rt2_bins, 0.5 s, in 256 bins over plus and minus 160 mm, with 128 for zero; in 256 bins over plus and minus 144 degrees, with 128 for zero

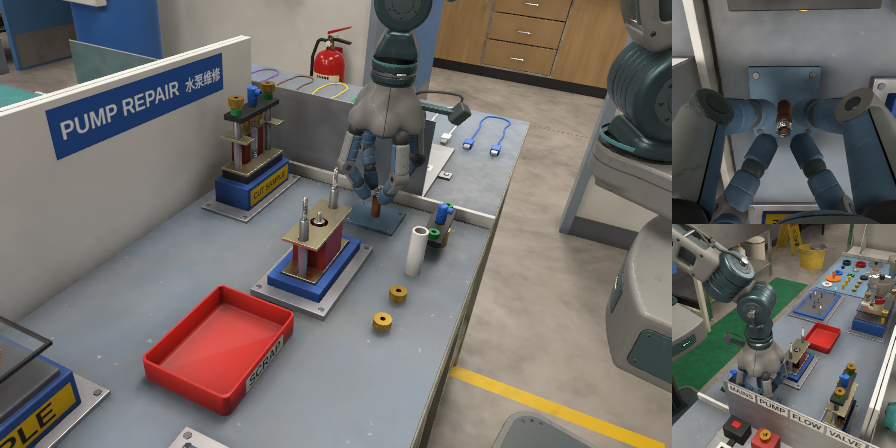R 512 111 57, 0 0 -100, 54 84 0, 23, tips 0 -21 158, 22 0 157, 0 21 158, -22 0 158. Camera 186 699 408, 47 -70 -54, -80 -60 7

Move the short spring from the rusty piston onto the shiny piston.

0 128 128 128 128 128 128 238 128 133 128 123 128 128 128 122 128 134 128 128
